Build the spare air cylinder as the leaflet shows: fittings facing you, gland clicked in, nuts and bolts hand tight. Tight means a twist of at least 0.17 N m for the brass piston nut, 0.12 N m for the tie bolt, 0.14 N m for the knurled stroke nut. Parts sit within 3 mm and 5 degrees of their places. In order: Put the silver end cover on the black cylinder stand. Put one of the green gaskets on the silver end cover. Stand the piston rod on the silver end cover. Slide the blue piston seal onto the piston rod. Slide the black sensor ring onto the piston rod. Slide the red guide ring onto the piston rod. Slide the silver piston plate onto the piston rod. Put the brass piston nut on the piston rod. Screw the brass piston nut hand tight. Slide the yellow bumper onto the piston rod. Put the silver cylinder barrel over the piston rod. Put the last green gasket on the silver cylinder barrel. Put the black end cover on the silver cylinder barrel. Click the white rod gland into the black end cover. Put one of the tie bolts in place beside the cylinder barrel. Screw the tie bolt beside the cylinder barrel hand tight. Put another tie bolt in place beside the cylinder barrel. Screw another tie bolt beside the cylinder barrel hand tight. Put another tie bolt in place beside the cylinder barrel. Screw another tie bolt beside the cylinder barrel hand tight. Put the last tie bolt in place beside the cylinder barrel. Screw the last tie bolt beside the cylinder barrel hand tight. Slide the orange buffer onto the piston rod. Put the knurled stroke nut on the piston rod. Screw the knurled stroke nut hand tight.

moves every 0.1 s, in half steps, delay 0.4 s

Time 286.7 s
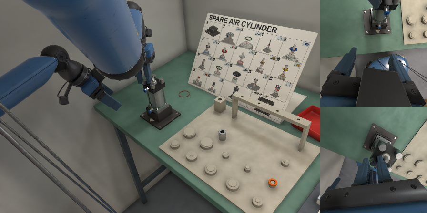C538 R468620437501600500598499481021e472553357 L442624420545587522545500411080e376566338

R502500500500526500495
R502500500500572500500
R502500500500604500500
R500500500500612500500
R500500500500614500500
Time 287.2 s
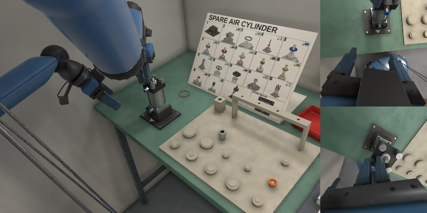C538 R468620437501600500598499478015e472553357 L442624420545587522545500411080e376566338

R500500500500614500500
R500500500500614500500
R500500500500614500500
R500500500500614500500
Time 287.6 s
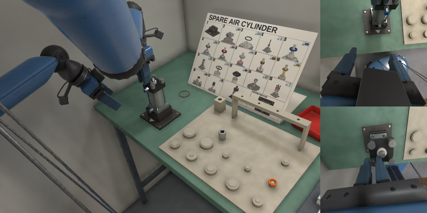C538 R468620437500600499556499417015e472553357 L442624420545586522545500411080e376566338

R500500500500614500500
R500500500500614500500
R500500500500614500500
R500500500500614500500
